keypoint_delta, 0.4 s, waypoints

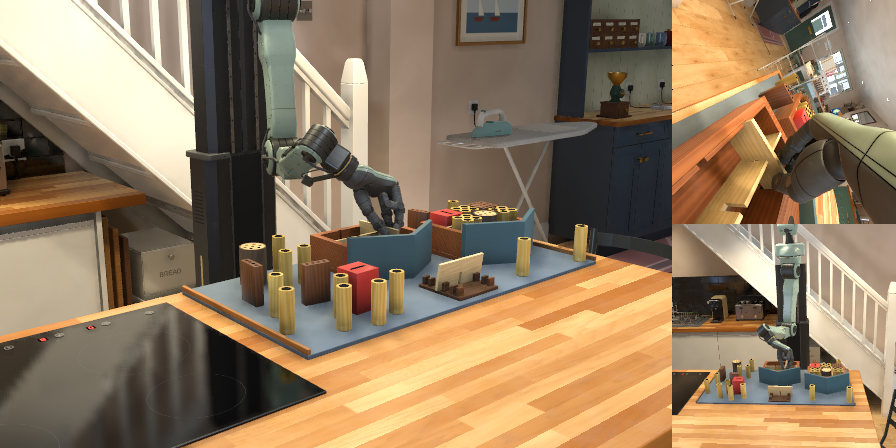R 120 473 1790, 36 88 -32, 74 -6 67, 2, tips 20 44 149, 31 65 151, 8 65 150, -14 51 68. Base. Camera 1494, 0 25 97, 100 0 0

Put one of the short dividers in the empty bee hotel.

R500515501503500502496500496t502509497i499494498m500496498r500499501 B500500500
